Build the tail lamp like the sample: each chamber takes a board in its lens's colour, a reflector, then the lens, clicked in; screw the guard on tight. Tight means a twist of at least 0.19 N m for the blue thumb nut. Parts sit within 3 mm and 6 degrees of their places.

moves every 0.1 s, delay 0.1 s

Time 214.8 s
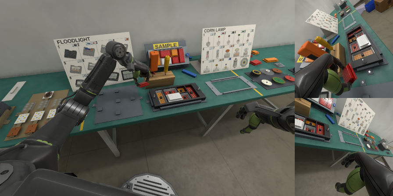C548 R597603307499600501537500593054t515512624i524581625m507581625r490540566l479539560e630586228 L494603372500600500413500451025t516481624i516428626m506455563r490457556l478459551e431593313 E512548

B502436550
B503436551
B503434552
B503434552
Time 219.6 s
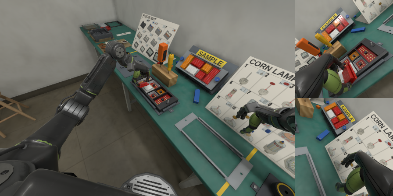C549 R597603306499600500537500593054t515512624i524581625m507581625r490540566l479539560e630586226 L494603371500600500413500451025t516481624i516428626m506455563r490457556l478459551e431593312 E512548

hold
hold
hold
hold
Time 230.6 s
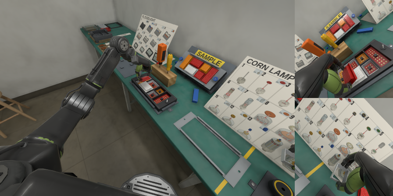C548 R623604276500600499562500579046t515516624i524576625m507577625r490543556l478541551e620583187 L496601382500600500414500448026t516483624i515429625m506455563r490457556l478459551e436588318 E512548

R482497523500483500500
R484498520500485500500
R490498511501491500500
R496498503
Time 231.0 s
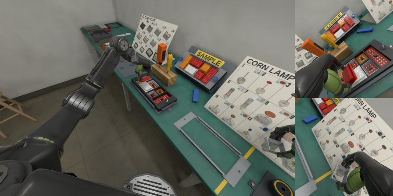C548 R616604287500600499540501592046t515516624i524576625m507577625r490543556l478541551e626577194 L496601382500600500414500448026t516483624i515429625m506455563r490457556l478459551e436588318 E512548

hold
hold
hold
hold
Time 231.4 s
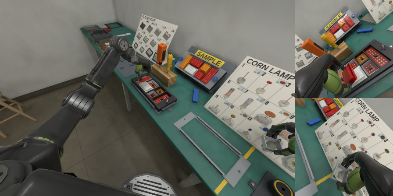C548 R615604288500600500537500593046t515516624i524576625m507577625r490543556l478541551e627576194 L496601382500600500414500448026t516483624i515429625m506455563r490457556l478459551e436588318 E512548

R498499499 Lt500487498
Rt502513498
hold
hold
B500503498
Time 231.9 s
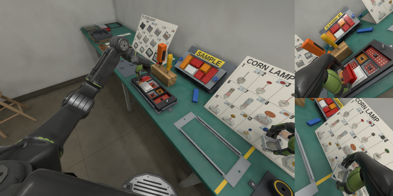C548 R615604288500600500537500593046t516516624i524577625m507577625r490543556l478541551e627576194 L496601382500600500414500448026t515482624i515428625m506455563r490457556l478459551e436588318 E512548

B498513491
B496527481
B495540471
B494551464
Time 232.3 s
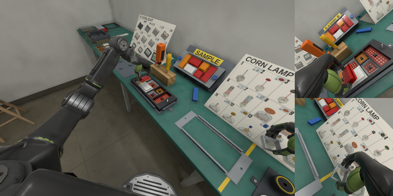C548 R613604288500600500537500593046t516516624i524577625m507577625r490543556l478541551e627576196 L495601382500600500414500448026t515482624i515428625m506455563r490457556l478459551e435588317 E512548

B493557460
B493560457
B494558458
B494554461
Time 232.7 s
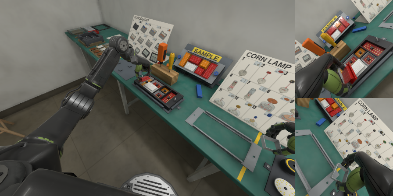C548 R615603288500600500537500593046t516516624i524577625m507577625r490543556l478541551e631576197 L496601382501600500414500448026t515482624i515428625m506455563r490457556l478459551e438588317 E512548

B495545467
Rt500512498 Lt499488498 B496534475
B497521485
B499507495
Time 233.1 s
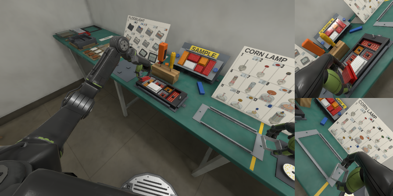C548 R615603287501600500537500593046t516516624i524577625m507577625r490543556l478541551e629577195 L497601382501600500414501448026t515482624i515428625m506455563r490457556l478459551e439587317 E512548

L504499499500500501500
hold
hold
hold
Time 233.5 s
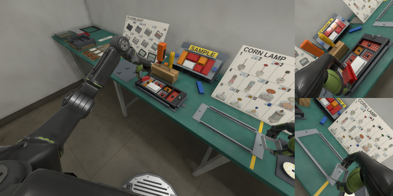C548 R615604288500600500537500593046t515516624i524577625m507577625r490543556l478541551e626577194 L496601382500600500414500448026t514482624i515428625m506455563r490457556l478459551e436587318 E512548

Lt502488498
hold
hold
R500499499
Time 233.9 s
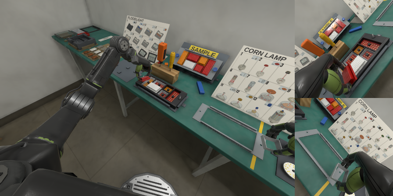C548 R615604288500600500537500593046t515516624i524577625m507577625r490543556l478541551e627576194 L496601382500600500414500448026t515483624i515429625m506455563r490457556l478459551e437587318 E512548

hold
hold
Re498511503
Re495521507
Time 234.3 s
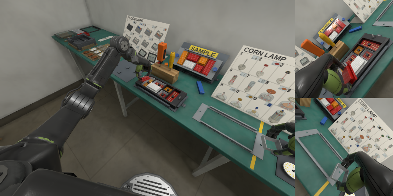C548 R615604287500600500537500593046t515516624i524577625m507577625r490543556l478541551e627577194 L496601382500600500414500448026t515483624i515429625m506455563r490457556l478459551e436587318 E512548

Re493527509
Re493526511
R498499499e492526512
Re490527514
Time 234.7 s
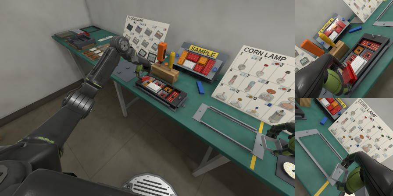C548 R615603287500600500538500593046t515516624i524577625m507577625r490543556l478541551e624587198 L496601382500600500414500448026t515483624i515429625m506455563r490457556l478459551e436587318 E512548

Re489528516
R498499500e488527517
Re488524517
R499499499500499500500
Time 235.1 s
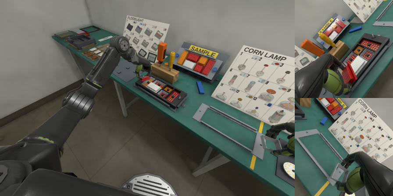C548 R615604288500600500538500593046t515516624i524577625m507577625r490543556l478541551e619599204 L496601382500600500414500448026t515483624i515429625m506455563r490457556l478459551e436588318 E512548

R499499499
hold
hold
R491499508500501500500 L491500505
R482500519500502500500 L483501512
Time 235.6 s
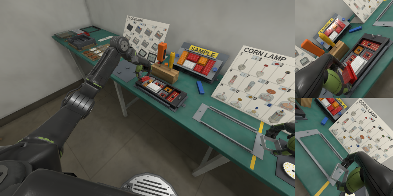C548 R615604287500600500537500593046t515516624i524577625m507577625r490543556l478541551e617602206 L496601382500600500414500448026t515483624i515429625m506455563r490457556l478459551e436588318 E512548

R473500530500503500500e517486533 L475502519
R467500536500504500500e515487545 L471502522
R465500538500505501500e507494555 L473501520
R465500538500505501500e499498558 L479500515
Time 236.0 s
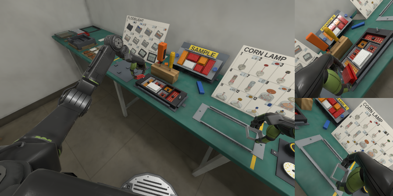C548 R604604299500600500541500591046t515516624i524577625m507577625r490543556l478541551e624597220 L487602389500600500414500448026t515483624i515429625m506455563r490457556l478459551e434584319 E512548

R463501539500504501500e495496559 L488500507
R464501538500504501500e493491555 L496499501
R464501538500504500500e490488554
R464501538500503500500e483492551 L499498499
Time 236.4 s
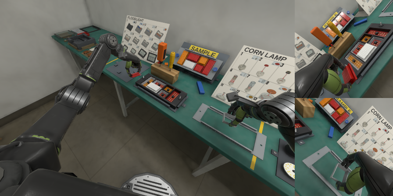C548 R589605316498600499548502588046t515516624i524577625m507577625r490543556l478541551e622594245 L481602393500600500414500448026t515483624i515429625m506455563r490457556l478459551e434582319 E512548

R464501538501503501500e473500549
R464501538501504501500e468504546
R465501538500504501500e465502543
R465501538500504501500e464498539
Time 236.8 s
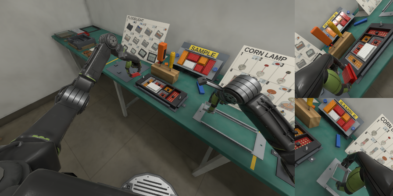C549 R574606333497600499553502585046t515516624i524577625m507577625r490543556l478541551e612593266 L481602393500600500414500448026t515483624i515429625m506455563r490457556l478459551e434582319 E512548

R465501538501504500500
R465501538501504500500
R465501538501504501500
R465501537501504501500
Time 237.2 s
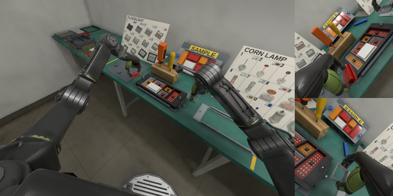C549 R559608350497600499558503582046t515516624i524577625m507577625r490543556l478541551e595591282 L481603393500600500414500448026t515483624i515429625m506455563r490457556l478459551e434582319 E512548

R465501538501504501500e466478528
R466502538500504501500e469468527
R468503537501505501500e464471523
R470505534501504501500
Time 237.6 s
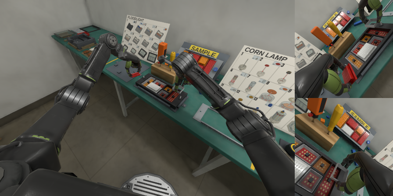C549 R544609367496600498563504578046t515516624i524577625m507577625r490543556l478541551e580582294 L481602393500600500414500448026t515483624i515429625m506455563r490457556l478459551e434582319 E512548

R479510523501503501500
R489513513
R497509505e493498502
hold
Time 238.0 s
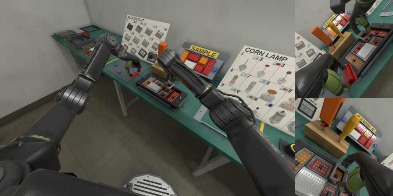C549 R534613378495600499566504575046t515516624i524577625m507577625r490543556l478541551e566577299 L482602393500600500414500448026t515483624i515429625m506455563r490457556l478459551e434582318 E512548

hold
R500500498
hold
hold
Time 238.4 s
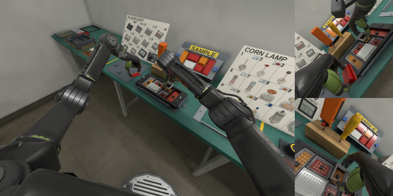C549 R534614379495600500566503575046t515516624i524577625m507577625r490543556l478541551e566576299 L482602393500600500414500448026t515483624i515429625m506455563r490457556l478459551e434582319 E512548

R501499498 L501498498
R502499498 L502498498
hold
hold
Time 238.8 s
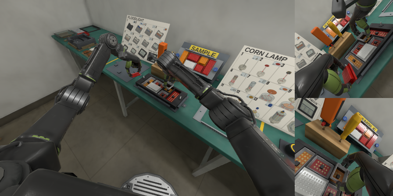C549 R534614378495600500566504575046t515516624i524577625m507577625r490543556l478541551e566577299 L482602393500600500414500448026t515483624i515429625m506455563r490457556l478459551e434582319 E512548

hold
R500500498
R500502496499500500500
R501503495
R501503495499499500500
R502503497499499499500
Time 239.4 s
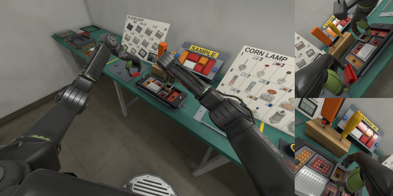C549 R534615377495600499566504575046t515516624i524577625m507577625r490543556l478541551e567577299 L482602393500600500414500448026t515483624i515429625m506455563r490457556l478459551e434582319 E512548

R504503498
R504503499
R505503499
R505503499
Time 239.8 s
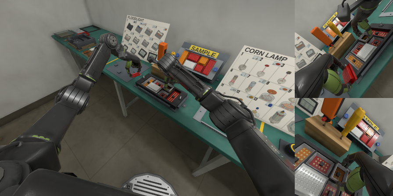C549 R535617377496600498565504576046t515516624i524577625m507577625r490543556l478541551e567578299 L482602393500600500414500448026t515483624i515429625m506455563r490457556l478459551e434582319 E512548

R504503499500500499500
R500502498500500496500
R498501498500500495500e494494503
R499500499
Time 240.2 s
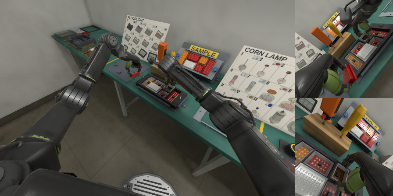C549 R536619377499600498565503576046t515515624i524576625m507576625r490543556l478541551e567579299 L482602393500600500414500448026t515483624i515429625m506455563r490457556l478459551e434582319 E512548

hold
hold
Rt500508500i500497500m500497499
Rt500501500i500499500m500499500
Rt500498500i500502500m500502500
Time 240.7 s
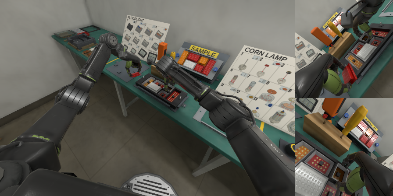C549 R535619377501600498565501576046t515515624i524576625m507576625r490543556l478541551e567577299 L482602393500600500414500448026t515483624i515429625m506455563r490457556l478459551e434582319 E512548

Rt500497500i500504500m500504500
Rt500493500i500509500m500509500r500499501l500499501
Rt500494500i500510500m500510500r500499502l501498503
Rt500497500i500509500m500508500r500498506l500498505
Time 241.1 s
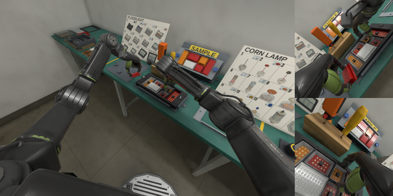C549 R535619377501600498565501576054t515511624i524580625m507581625r490543556l478541551e567577299 L482602393500600500414500448026t515483624i515429625m506455563r490457556l478459551e434582319 E512548

Ri500503500m499505500r500499504
R501497499i500499500m499500500r500499507l500500502
R501493498m500498500r500499505l500501503
R500488498i500498500m500497500r500499503
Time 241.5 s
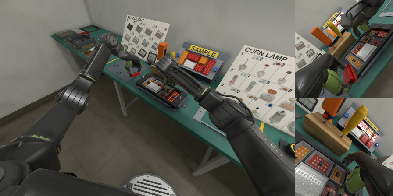C549 R535619377501600497565501576065t515508624i524587625m506588625r490541562l478539556e567577299 L482602393500600500414500448026t515483624i515429625m506455563r490457556l478459551e434582319 E512548

R500483499r500500502l501500502
R500483499m500499500r500500501l501500501
R501489498
R501496498l500499501
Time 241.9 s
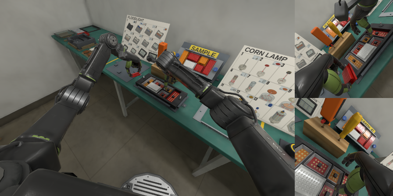C549 R535613377501600498565501576063t515508624i524585625m506586625r490540566l479540558e567575300 L482602393500600500414500448026t515483624i515429625m506455563r490457556l478459551e434582319 E512548

hold
hold
R505492491501496500500 L507497492500497500500t500484498i502514497
R510485482501491500500 L513496485500494500500t500481497i502517496
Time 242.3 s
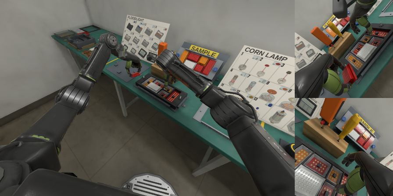C549 R535612376501600498565501576063t515508624i524585625m506585625r490540566l478539559e567574300 L482602392500600500415500448026t515483624i515429625m506455563r490457556l478459551e434582319 E512548

R518482470500487500500 L520496478501491500500i503518496
R522482460500484500500 L524495475501489500500t502481496
R525483455500482500500e553504478 L522496477500490500500
R525483455500481500500 L516496482499492500500
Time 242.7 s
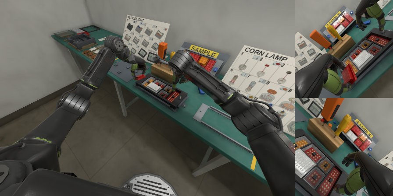C549 R543605363501600500548500588063t515508624i524585625m506585625r490540566l478539559e584577295 L491601384500600501423501436025t514482624i516428625m506455563r490457556l478459551e433588316 E512548

R525483455499481500500 L509497489500495500500
R524484455499482500500
R524483456499482501500
R524484455499482501500
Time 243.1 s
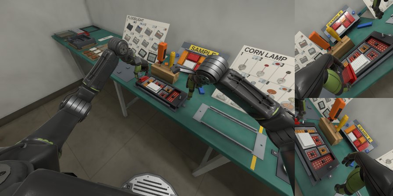C549 R554598344502600500522499598063t515508624i524585625m506585625r490540566l478539559e604578283 L494600380500600501427501432025t514481624i516428626m506455563r490457556l478459551e433590315 E512548

R524483455499482500500
R525483455499481500500
R525482455499481501500e535486451 Lt503483497i501519495
R524483455500482501500e532483446
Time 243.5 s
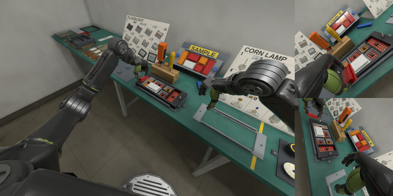C549 R564591325502600501495500600063t515508624i524585625m506585625r490540566l478539559e621576266 L494600380500600501427501432025t514481624i516428626m506455563r490457556l478459551e433590315 E512548

R524483456500482501500
R523483457499482501500
R519485463499484501500
R514488472500488501500
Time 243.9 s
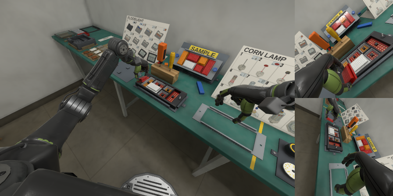C548 R574584307501600501469500595063t515508624i524585625m506585625r490540566l478539559e633568241 L493601381500600501427501432025t516482625i514428625m506455563r490457556l478459551e433590316 E512548

R508492485500494501500
hold
Lt500482496
hold
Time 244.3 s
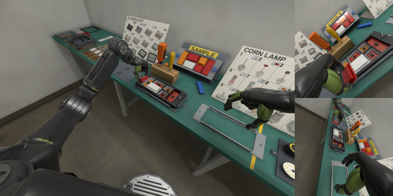C548 R577582302500600501462499592063t515508624i524585625m506585625r490540566l478539559e636563229 L494601381500600501427501432025t516482625i514428625m506455563r490457556l478459551e433590316 E512548

R499499499
hold
R499499498 L498499499
L498499499
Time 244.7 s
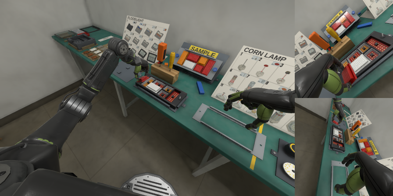C548 R577582302500600501462500592063t515508624i524585625m506585625r490540566l478539559e635563229 L494601381500600501427501432025t515482624i514428625m506455563r490457556l478459551e433590316 E512548

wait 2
Ri500501500m500499500
Rt500496500i498506501m499489498
Rt500488501i495513501m499467479
R499499499500499500500t500483499i494516499m500462461
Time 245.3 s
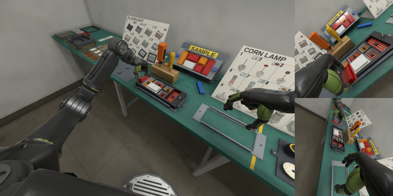C548 R577582302500600501462500592063t515506625i523590626m506578624r490540566l478539559e636563229 L493601381500600501427501432025t515482624i514428625m506455563r490457556l478459551e433590316 E512548

Rt500485498i493513498m501475457
Ri496507498m501491472
hold
Rm500499496
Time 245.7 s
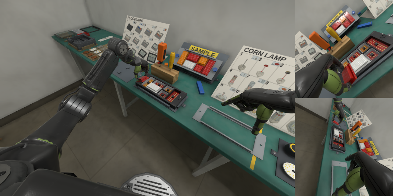C548 R577582302500600500461500592071t515488623i515606624m506544577r490540566l478539559e636563229 L493601381500600501427501432025t515482624i514428625m506455563r490457556l478459551e433590316 E512548

hold
Lt500482497 B501497500
B502489501
B504477503
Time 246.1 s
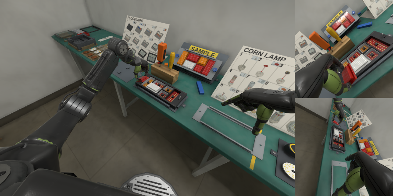C548 R578582302500600500461500592072t515488623i515606624m506543575r490540566l478539559e636563229 L494601381500600501427501432025t514482624i514428625m506455563r490457556l478459551e433590316 E512548

R503500499 B507465505
L505498498500500501500 B509455505
B510448506
B511445506
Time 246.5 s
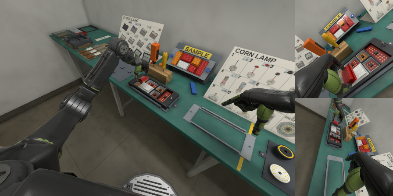C548 R578582302500600500461500592072t515488623i515606624m506543575r490540566l478539559e633563228 L494601381500600500427500432025t514482625i514428625m506455563r490457556l478459551e431590316 E512548

L498499499 B512444507
B512445507
B510449506
B508456505
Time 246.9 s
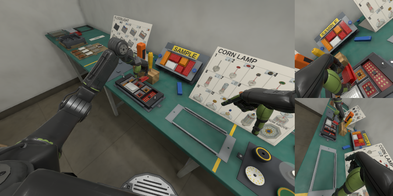C548 R577582302500600500461500592072t515488623i515606624m506543575r490540566l478539559e632563228 L493601381500600501427500432025t514482625i514428625m506455563r490457556l478459551e430590316 E512548

B507465504
B505476503
B503489501
hold
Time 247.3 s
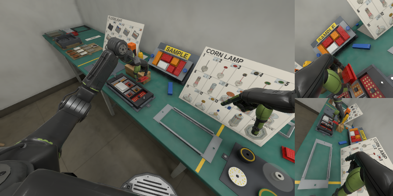C548 R576582302500600500461499592072t515488623i515606624m506543575r490540566l478539559e633563229 L492601381499600501427500432025t514482625i514428625m506455563r490457556l478459551e430590316 E512548

hold
hold
hold
hold
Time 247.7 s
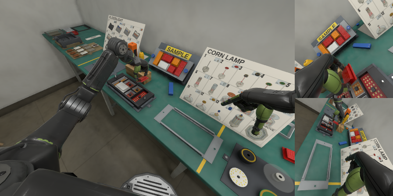C548 R577582302500600501461500592072t515488623i515606624m506543575r490540566l478539559e636563229 L493601381500600501427500432025t514482625i514428625m506455563r490457556l478459551e433590315 E512548

hold
hold
hold
R498485499500499499500t500513502i499493502
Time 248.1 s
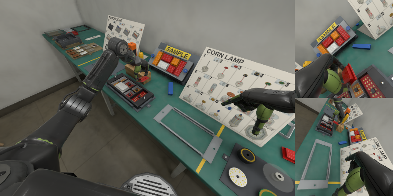C548 R577582302500600500461500592072t515488623i515606624m506543575r490540566l478539559e635563229 L493601381500600500427500432025t514482625i514428625m506455563r490457556l478459551e433590316 E512548

R499471499t500516502i499489502
R501458500501498499500t500514500i500488501
R506452502501497498500t500509500i500489500
R519456508501497498500t500503500i500490500
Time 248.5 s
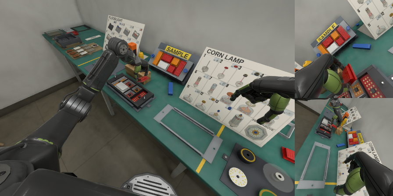C548 R578569302501600501459499591049t515504625i515593626m506543575r490540566l478539559e635562235 L493601381500600501427500432025t514482625i514428625m506455563r490457556l478459551e433590316 E512548

R532467514501497498500t500505500i500496500
R541482519501497498500i500496500
R546493522501497498500i500497500
R548498523501497498500
